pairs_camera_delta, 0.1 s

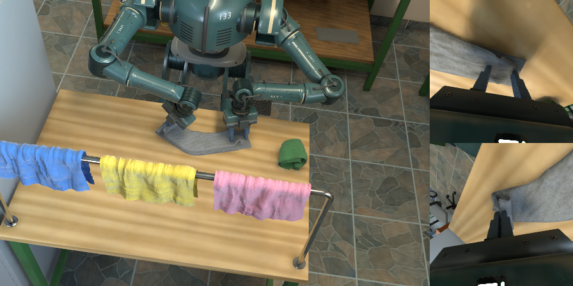R -158 -73 1762, -39 31 87, 66 75 3, 4. L 84 -21 1787, -3 73 68, 96 -16 22, 44. Base. Camera 2210, 7 -61 -79

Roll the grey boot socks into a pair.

R: position x=+7 y=+9 z=+1 rotation rx=+2.4 ry=-2.3 rz=+2.0 grip=-4 | L: position x=+0 y=+0 z=+0 rotation rx=+0.1 ry=+0.0 rz=-0.1 | base forward=+0 left=+0 turn_left=+0.0
